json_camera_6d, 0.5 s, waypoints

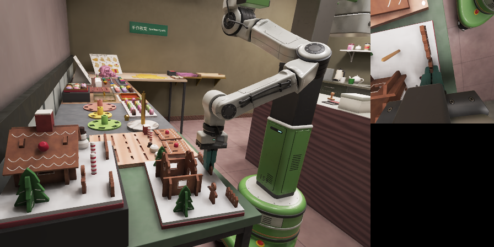R 82 147 797, -8 95 31, 95 -2 31, 7. Base. Camera 404, 7 -95 -31
{"arm": {"position": [0.082, 0.147, 0.797], "rotation": [-0.297, -0.316, 0.901, 0.952, -0.022, 0.306], "gripper": 0.007}, "base": [0.000, 0.000, 0.000]}

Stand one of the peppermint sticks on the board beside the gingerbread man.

{"arm": {"position": [0.082, 0.146, 0.797], "rotation": [-0.297, -0.315, 0.901, 0.952, -0.022, 0.306], "gripper": 0.021}, "base": [0.000, 0.000, 0.000]}
